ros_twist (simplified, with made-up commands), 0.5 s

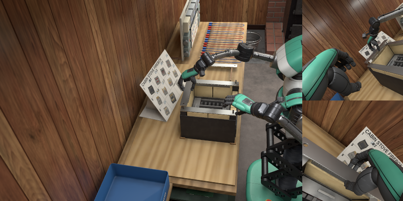R 626 64 267, 5 1 -100, 100 3 5, 32, tips 16 23 124, 25 70 126, 6 70 125, -10 43 56, -22 42 51. L 360 361 407, 47 -33 -82, -68 46 -57, 42, tips 15 -18 125, 22 -75 126, 4 -75 125, -13 -76 122, -28 -77 109. Base. Camera 347 1456 1360, 27 -73 -63, -96 -26 -11

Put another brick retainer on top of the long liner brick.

right_twist: {linear: {x: 0.000, y: 0.000, z: 0.001}, angular: {x: -0.04, y: -0.07, z: -0.03}}
right_gripper: {position: 0.018}
right_thumb: {thumb_x: 0.000, thumb_y: 0.000, thumb_z: 0.000}
right_index: {index_x: 0.000, index_y: 0.000, index_z: 0.000}
right_middle: {middle_x: 0.000, middle_y: 0.000, middle_z: 0.000}
right_ring: {ring_x: 0.000, ring_y: 0.000, ring_z: 0.000}
right_little: {little_x: 0.000, little_y: 0.000, little_z: 0.000}
left_twist: {linear: {x: 0.000, y: 0.000, z: 0.000}, angular: {x: 0.00, y: 0.00, z: 0.00}}
left_gripper: {position: 0.042}
left_thumb: {thumb_x: 0.000, thumb_y: 0.000, thumb_z: 0.000}
left_index: {index_x: 0.000, index_y: 0.000, index_z: 0.000}
left_middle: {middle_x: 0.000, middle_y: 0.000, middle_z: 0.000}
left_ring: {ring_x: 0.000, ring_y: 0.000, ring_z: 0.000}
left_little: {little_x: 0.000, little_y: 0.000, little_z: 0.000}
cmd_vel: {linear: {x: 0.000, y: 0.000}, angular: {z: 0.000}}
